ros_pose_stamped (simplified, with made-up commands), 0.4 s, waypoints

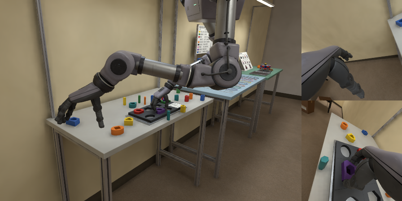R 174 -238 895, 0 1 -100, 96 28 0, 52, tips 16 12 124, 23 79 126, 5 79 125, -12 43 56, -28 40 51. L 493 357 1074, 12 3 -99, -98 18 -11, 96, tips 15 12 123, 26 -105 124, 5 -106 125, -16 -106 122, -40 -102 103. Base. Camera 329 972 1340, -7 -95 -31, -100 7 2
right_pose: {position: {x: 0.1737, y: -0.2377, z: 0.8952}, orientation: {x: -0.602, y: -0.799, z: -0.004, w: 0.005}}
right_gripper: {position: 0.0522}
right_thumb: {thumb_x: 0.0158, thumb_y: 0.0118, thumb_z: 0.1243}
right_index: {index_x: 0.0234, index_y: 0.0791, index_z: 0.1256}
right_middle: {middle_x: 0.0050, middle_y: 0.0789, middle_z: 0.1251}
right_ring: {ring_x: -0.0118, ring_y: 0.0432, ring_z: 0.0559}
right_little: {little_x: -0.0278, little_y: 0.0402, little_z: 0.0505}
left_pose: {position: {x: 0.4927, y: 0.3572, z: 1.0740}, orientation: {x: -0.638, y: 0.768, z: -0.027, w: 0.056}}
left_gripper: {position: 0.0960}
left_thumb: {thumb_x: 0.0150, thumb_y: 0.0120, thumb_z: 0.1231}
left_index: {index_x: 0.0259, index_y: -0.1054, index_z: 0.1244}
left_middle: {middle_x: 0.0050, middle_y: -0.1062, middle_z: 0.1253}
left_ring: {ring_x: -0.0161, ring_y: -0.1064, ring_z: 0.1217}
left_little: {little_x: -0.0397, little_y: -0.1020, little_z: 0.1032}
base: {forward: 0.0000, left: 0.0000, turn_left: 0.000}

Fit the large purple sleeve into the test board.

right_pose: {position: {x: 0.1739, y: -0.2377, z: 0.8903}, orientation: {x: -0.602, y: -0.798, z: -0.005, w: 0.005}}
right_gripper: {position: 0.0142}
right_thumb: {thumb_x: 0.0174, thumb_y: 0.0316, thumb_z: 0.1208}
right_index: {index_x: 0.0229, index_y: 0.0685, index_z: 0.1236}
right_middle: {middle_x: 0.0050, middle_y: 0.0688, middle_z: 0.1225}
right_ring: {ring_x: -0.0117, ring_y: 0.0433, ring_z: 0.0560}
right_little: {little_x: -0.0275, little_y: 0.0399, little_z: 0.0509}
left_pose: {position: {x: 0.4927, y: 0.3572, z: 1.0741}, orientation: {x: -0.638, y: 0.768, z: -0.027, w: 0.056}}
base: {forward: -0.0001, left: 0.0000, turn_left: 0.000}
